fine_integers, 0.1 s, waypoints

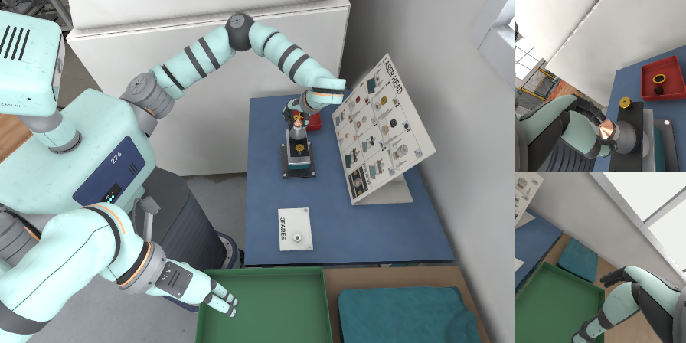R 480 -139 351, 0 0 -100, 100 0 0, 81, tips 13 -10 103, 18 89 104, 3 90 105. L 447 409 201, 0 0 -100, 95 -31 0, 35, tips 12 -16 104, 18 -63 105, 4 -63 105. Base. Camera 636 -160 801, -32 48 -82, 91 41 -11
48029,-13933,35076,-22205,-22203,26,8060,1260,-1033,10330,1784,8897,10428,338,8961,10529,44733,40869,20054,25444,18396,42,3459,1228,-1583,10416,1805,-6301,10514,350,-6302,10522,0,0,0

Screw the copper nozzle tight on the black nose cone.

47989,-13902,35092,-22204,-22205,16,8060,1258,-1031,10331,1785,8895,10429,337,8960,10529,44618,40917,20007,20566,23740,37,3499,1252,-1591,10418,1804,-6300,10493,350,-6287,10519,-3,2,1
